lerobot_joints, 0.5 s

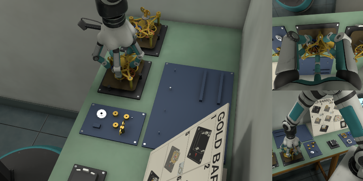R joints -2 34 117 0 29 1, 524 16 67, 0 0 -100, 100 0 0, 65, tips 0 -38 144, 35 -11 144, 30 36 146, -22 30 144, -45 -17 146. Torso joints 768. Base. Camera 421 -609 711, 14 61 -78, 95 -30 -6
{"j1.pos": -1.8, "j2.pos": 33.7, "j3.pos": 116.7, "j4.pos": 0.2, "j5.pos": 29.4, "j6.pos": 1.4, "grip.pos": 41, "thumb_x.pos": 0.0, "thumb_y.pos": -38.4, "thumb_z.pos": 144.4, "index_x.pos": 35.4, "index_y.pos": -11.1, "index_z.pos": 144.3, "middle_x.pos": 29.7, "middle_y.pos": 36.0, "middle_z.pos": 146.2, "ring_x.pos": -21.9, "ring_y.pos": 29.7, "ring_z.pos": 144.3, "little_x.pos": -44.9, "little_y.pos": -17.2, "little_z.pos": 146.3, "t1.pos": 768.4, "forward.pos": 0.0, "left.pos": 0.0, "turn_left.pos": 0.0}

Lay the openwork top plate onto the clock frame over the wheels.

{"j1.pos": -1.8, "j2.pos": 33.8, "j3.pos": 116.7, "j4.pos": 0.2, "j5.pos": 29.3, "j6.pos": 1.5, "grip.pos": 58, "thumb_x.pos": 0.0, "thumb_y.pos": -53.4, "thumb_z.pos": 146.5, "index_x.pos": 51.0, "index_y.pos": -16.3, "index_z.pos": 146.4, "middle_x.pos": 32.1, "middle_y.pos": 44.8, "middle_z.pos": 146.4, "ring_x.pos": -31.3, "ring_y.pos": 43.1, "ring_z.pos": 146.4, "little_x.pos": -52.2, "little_y.pos": -17.0, "little_z.pos": 146.5, "t1.pos": 768.4, "forward.pos": -0.2, "left.pos": 0.0, "turn_left.pos": 0.0}
